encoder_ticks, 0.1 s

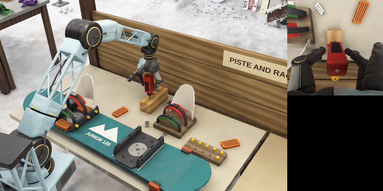R joints 13 47 -3 75 5 59 -92, 840 -195 164, 0 4 -100, 27 96 4, 60, tips 0 -43 176, 30 118 163, 0 41 178, -30 120 161. Torso joints 544. Base. Camera -652 -810 1239, 75 33 -58, 36 -93 -6
2193,2579,2009,2902,2110,2721,996,60,0,-43,176,30,118,163,0,41,178,-30,120,161,544,0,0,2048

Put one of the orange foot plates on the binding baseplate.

2193,2575,2009,2901,2109,2726,996,61,0,-44,175,30,124,157,0,41,178,-30,124,157,544,0,0,2048
